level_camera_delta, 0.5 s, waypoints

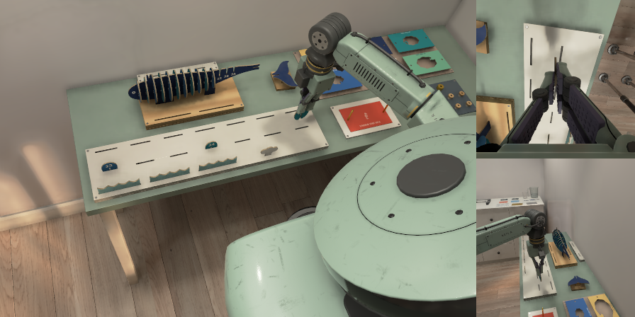R 256 876 716, 0 100 0, 42 0 -91, 2. Base. Camera 971, 8 85 52, 100 -9 0

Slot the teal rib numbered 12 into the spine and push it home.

R417445538499436500498 B500500500
